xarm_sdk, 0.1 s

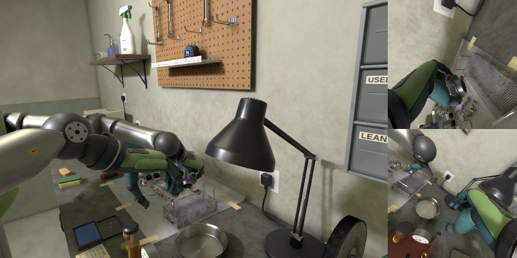R 498 -349 252, 24 9 -97, 93 27 25, 45, tips 15 16 124, 21 76 126, 4 77 125, -13 77 121, -27 80 109. L 671 -52 124, -5 53 -85, -100 -7 2, 39, tips 16 -10 125, 15 -83 125, 7 -45 63, -10 -42 56, -22 -42 51. Camera 418 -795 496, 35 91 -23, 93 -36 -4
right.set_servo_cartesian([498.1, -348.6, 252.1, 165.3, -1.0, 106.3])
right.set_gripper_position(402)
right.move_thumb(15.3, 16.4, 124.3)
right.move_index(21.4, 76.4, 125.6)
right.move_middle(4.5, 77.1, 125.4)
right.move_ring(-12.8, 77.1, 121.2)
right.move_little(-27.4, 79.7, 109.4)
left.set_servo_cartesian([671.0, -52.4, 123.7, 178.9, 32.0, -86.7])
left.set_gripper_position(346)
left.move_thumb(15.6, -9.8, 124.5)
left.move_index(15.0, -83.0, 125.2)
left.move_middle(6.7, -44.7, 63.2)
left.move_ring(-10.0, -42.1, 56.2)
left.move_little(-21.9, -41.7, 50.7)

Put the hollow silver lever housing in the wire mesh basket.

right.set_servo_cartesian([498.0, -348.5, 252.2, 165.3, -1.0, 106.3])
right.move_thumb(15.4, 15.9, 124.3)
right.move_index(21.4, 76.5, 125.6)
right.move_middle(4.5, 77.2, 125.4)
right.move_little(-27.9, 80.3, 109.4)
left.set_servo_cartesian([664.0, -70.0, 116.2, 178.9, 32.0, -86.6])
left.set_gripper_position(209)
left.move_thumb(16.2, -28.4, 122.4)
left.move_index(16.2, -66.5, 123.8)
left.move_middle(6.7, -44.8, 63.2)
left.move_ring(-10.5, -41.6, 56.9)
left.move_little(-21.4, -41.2, 51.0)
